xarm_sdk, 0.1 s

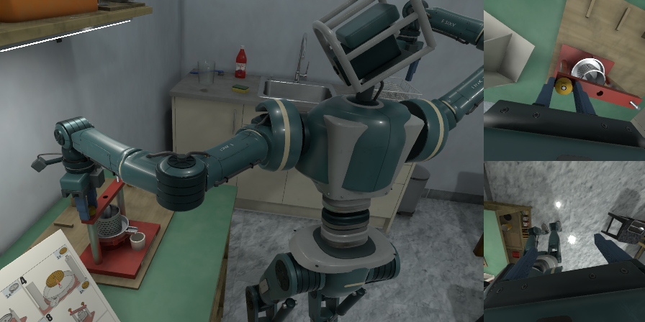R 292 -297 1291, 0 0 -100, 0 -100 0, 110. L 63 672 1009, 0 0 -100, 96 -27 0, 37. Base. Camera -639 503 1533, 84 -26 -49, -25 -97 8
right.set_servo_cartesian([292.0, -297.0, 1291.0, -180.0, 0.0, -0.1])
right.set_gripper_position(850)
left.set_servo_cartesian([62.9, 671.6, 1009.3, 180.0, -0.1, 74.6])
left.set_gripper_position(284)
base.move(0.0, 0.0, 0.0)

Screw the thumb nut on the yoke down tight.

right.set_servo_cartesian([292.1, -297.1, 1291.0, -180.0, 0.0, -0.1])
left.set_servo_cartesian([62.8, 671.6, 1009.3, 180.0, -0.1, 100.3])
base.move(-0.1, 0.0, 0.0)
